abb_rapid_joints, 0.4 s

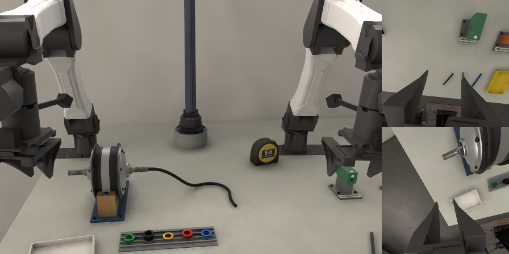R joints 2 25 73 81 93 9, 404 -289 124, 2 -4 -100, 11 99 -4, 34. L joints 0 25 77 79 88 -1, 397 296 111, -1 -3 -100, 2 100 -3, 75. Camera 1006 -25 438, -93 2 -36, 3 100 0
T_ROB_R: MoveAbsJ [2.0,25.1,73.0,80.7,92.5,8.6], vmax, fine, tool0;
T_ROB_R: g_MoveTo 33.6;
T_ROB_L: MoveAbsJ [0.0,24.6,77.0,78.7,88.3,-1.3], vmax, fine, tool0;
T_ROB_L: g_MoveTo 75.0;

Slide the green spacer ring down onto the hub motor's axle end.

T_ROB_R: MoveAbsJ [9.3,26.9,70.8,79.6,96.7,38.3], vmax, fine, tool0;
T_ROB_R: g_MoveTo 32.2;
